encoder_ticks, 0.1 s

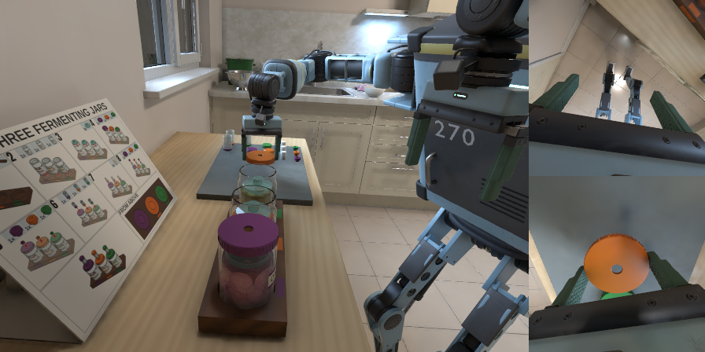R joints 102 80 -89 115 84 -82 -42, 407 -421 84, 1 0 -100, 98 -22 1, 89. L joints 132 35 -90 129 -71 89 -86, 336 107 244, 0 0 -100, 0 -100 0, 110. Torso joints 438. Base. Camera 725 355 396, -36 -84 -41, -93 37 5
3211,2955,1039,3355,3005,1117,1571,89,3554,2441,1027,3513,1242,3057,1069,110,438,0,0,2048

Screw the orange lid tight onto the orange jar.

3244,2909,1073,3365,3034,1055,1520,79,3554,2441,1027,3513,1242,3056,1069,110,438,0,0,2048
